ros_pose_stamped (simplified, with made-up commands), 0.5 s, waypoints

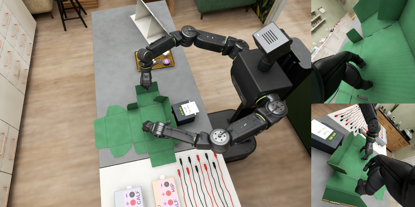R 618 -141 172, -4 -13 -99, 23 96 -14, 15, tips 14 20 91, 14 58 92, 5 36 61, -8 34 52, -18 33 47. L 663 61 15, 1 0 -100, -58 82 0, 47, tips 13 -10 105, 20 -69 105, 5 -69 105, -8 -34 55, -17 -33 50. Base. Camera 679 547 1156, -6 -50 -86, -98 20 -4
right_pose: {position: {x: 0.6183, y: -0.1415, z: 0.1719}, orientation: {x: -0.116, y: -0.991, z: 0.069, w: 0.010}}
right_gripper: {position: 0.0150}
right_thumb: {thumb_x: 0.0138, thumb_y: 0.0197, thumb_z: 0.0908}
right_index: {index_x: 0.0141, index_y: 0.0582, index_z: 0.0918}
right_middle: {middle_x: 0.0053, middle_y: 0.0364, middle_z: 0.0614}
right_ring: {ring_x: -0.0083, ring_y: 0.0339, ring_z: 0.0521}
right_little: {little_x: -0.0184, little_y: 0.0331, little_z: 0.0468}
left_pose: {position: {x: 0.6625, y: 0.0606, z: 0.0149}, orientation: {x: -0.303, y: 0.953, z: 0.000, w: 0.005}}
left_gripper: {position: 0.0467}
left_thumb: {thumb_x: 0.0126, thumb_y: -0.0100, thumb_z: 0.1046}
left_index: {index_x: 0.0199, index_y: -0.0692, index_z: 0.1054}
left_middle: {middle_x: 0.0053, middle_y: -0.0694, middle_z: 0.1053}
left_ring: {ring_x: -0.0079, ring_y: -0.0340, ring_z: 0.0555}
left_little: {little_x: -0.0174, little_y: -0.0331, little_z: 0.0501}
base: {forward: 0.0000, left: 0.0000, turn_left: 0.000}

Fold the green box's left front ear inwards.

right_pose: {position: {x: 0.6200, y: -0.1411, z: 0.1706}, orientation: {x: -0.116, y: -0.991, z: 0.069, w: 0.011}}
right_gripper: {position: 0.0499}
right_thumb: {thumb_x: 0.0138, thumb_y: -0.0017, thumb_z: 0.1045}
right_index: {index_x: 0.0160, index_y: 0.0826, index_z: 0.1059}
right_middle: {middle_x: 0.0043, middle_y: 0.0603, middle_z: 0.1001}
right_ring: {ring_x: -0.0083, ring_y: 0.0340, ring_z: 0.0547}
right_little: {little_x: -0.0175, little_y: 0.0330, little_z: 0.0481}
left_pose: {position: {x: 0.6608, y: 0.0630, z: -0.0018}, orientation: {x: -0.304, y: 0.953, z: 0.002, w: 0.001}}
left_gripper: {position: 0.0612}
left_thumb: {thumb_x: 0.0156, thumb_y: 0.0020, thumb_z: 0.1046}
left_index: {index_x: 0.0199, index_y: -0.0704, index_z: 0.1056}
left_middle: {middle_x: 0.0053, middle_y: -0.0739, middle_z: 0.1070}
left_ring: {ring_x: -0.0080, ring_y: -0.0340, ring_z: 0.0546}
left_little: {little_x: -0.0172, little_y: -0.0331, little_z: 0.0502}
base: {forward: -0.0001, left: 0.0000, turn_left: 0.000}
